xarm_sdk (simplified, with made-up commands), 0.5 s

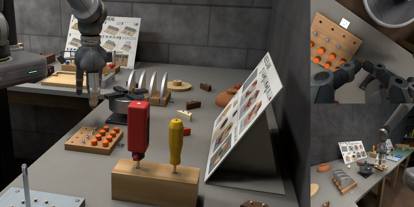R 429 124 108, 0 0 -100, -82 58 0, 1, tips 0 -14 175, 30 104 172, 0 10 178, -30 107 171. Camera 1241 -630 478, -57 76 -33, 80 61 3
arm.set_servo_cartesian([429.4, 124.0, 108.3, 179.9, 0.1, -125.2])
arm.set_gripper_position(3)
arm.move_thumb(0.0, -13.6, 175.4)
arm.move_index(30.3, 103.9, 172.2)
arm.move_middle(0.0, 10.2, 177.9)
arm.move_ring(-30.3, 106.7, 171.0)

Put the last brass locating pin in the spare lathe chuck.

arm.set_servo_cartesian([421.2, 230.8, 158.1, 177.8, 0.1, -125.3])
arm.set_gripper_position(0)
arm.move_thumb(0.0, -4.9, 171.8)
arm.move_index(30.3, 98.9, 175.2)
arm.move_middle(0.0, -3.3, 171.8)
arm.move_ring(-30.3, 105.2, 172.0)
